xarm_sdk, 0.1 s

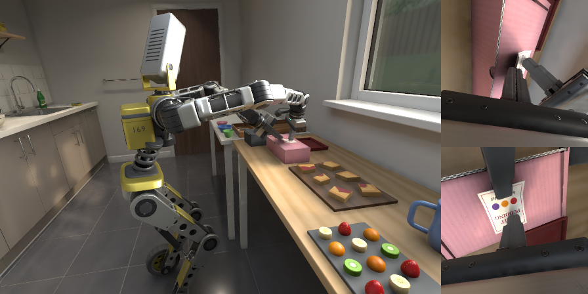R 616 -155 83, 8 30 -95, 25 92 31, 0. L 556 -144 93, 74 -21 -64, 61 -17 77, 0. Base. Camera -97 -961 405, 36 87 -33, 92 -40 -5
right.set_servo_cartesian([615.9, -155.4, 82.9, 162.0, 0.2, 164.6])
right.set_gripper_position(0)
left.set_servo_cartesian([555.9, -143.7, 92.6, 129.6, 0.0, 74.4])
left.set_gripper_position(1)
base.move(0.0, 0.0, 0.0)

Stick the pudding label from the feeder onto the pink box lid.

right.set_servo_cartesian([616.0, -155.3, 78.9, 162.2, -0.1, 164.6])
left.set_servo_cartesian([555.6, -143.6, 92.5, 129.8, -0.1, 74.5])
left.set_gripper_position(0)
